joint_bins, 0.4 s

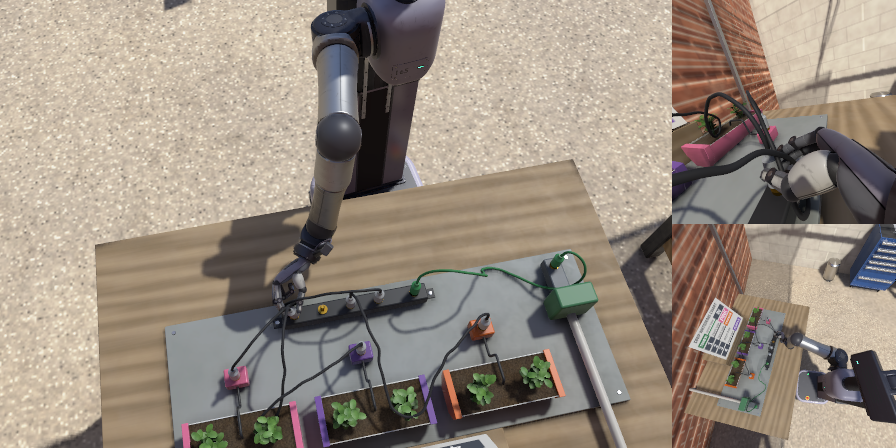R joints 104 15 -12 101 27 64 79, 513 -406 893, 89 -11 -43, -12 -99 1, 13, tips 21 27 104, 21 54 107, 6 51 105, -8 35 47. Torso joints 832. Base. Camera 987 -449 2263, -42 13 -90, 30 95 0

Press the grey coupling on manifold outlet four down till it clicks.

138 128 125 138 125 129 128 0 128 128 128 128 128 128 128 128 128 128 128 128 128 128 128 128
